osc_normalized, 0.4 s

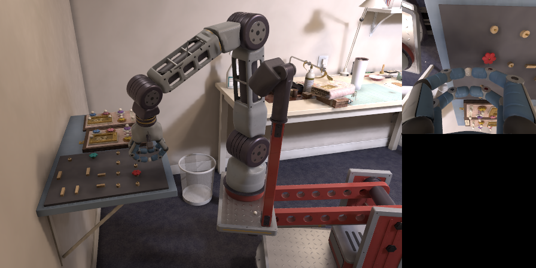R 648 192 879, 9 -23 -97, 92 38 0, 9, tips 18 -13 131, 18 12 131, -18 8 129, -18 -8 129. Base. Camera 387 1019 1382, 9 -89 -44, -99 -11 0

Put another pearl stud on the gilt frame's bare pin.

[0.405, -0.414, 0.014, 0.002, -0.007, 0.231, 1.00, 0.000, 0.000, 0.000, 0.000, 0.000, 0.000, 0.000, 0.000, 0.000, 0.000, 0.000, 0.000, 0.000, 0.000, 0.000]
